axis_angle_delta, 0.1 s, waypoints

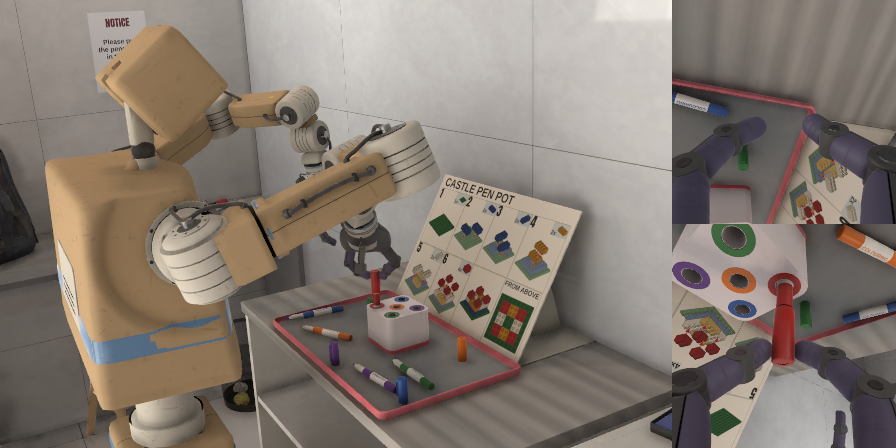R 436 27 946, 36 44 -82, -77 64 0, 14, tips 0 -16 145, 0 14 146. L 481 271 956, 22 0 -98, 92 32 20, 25, tips 0 21 146, 0 -20 146. Base. Camera -198 -1173 1439, 41 87 -27, 89 -44 -7

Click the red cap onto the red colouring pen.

right position: -0.1 0.0 0.1; gripper: 2.3; thumb: 0.0 -0.4 0.0; index: 0.0 0.5 0.0
left position: 0.0 0.0 0.0; rotation: -0.63 0.32 -0.71 0.5; gripper: 2.4; thumb: 0.0 0.0 0.0; index: 0.0 0.0 0.0
base: 0.0 0.0 0.0
